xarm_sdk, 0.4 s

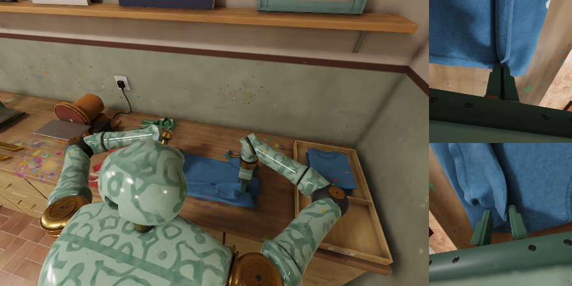R 479 -162 37, -17 1 -98, 98 1 -17, 27. L 435 189 34, -17 -1 -99, -99 0 17, 2. Base. Camera -14 -197 738, 69 23 -68, 30 -95 -1
right.set_servo_cartesian([478.9, -161.9, 36.8, -170.0, -0.4, 90.5])
right.set_gripper_position(212)
left.set_servo_cartesian([435.4, 188.7, 34.1, 170.1, -0.5, -89.7])
left.set_gripper_position(19)
base.move(0.0, 0.0, 0.0)

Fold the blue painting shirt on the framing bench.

right.set_servo_cartesian([478.2, -160.8, 69.6, -174.0, 0.0, 90.5])
right.set_gripper_position(235)
left.set_servo_cartesian([435.5, 188.7, 34.0, 170.0, -0.5, -89.7])
left.set_gripper_position(0)
base.move(0.0, 0.1, 0.0)
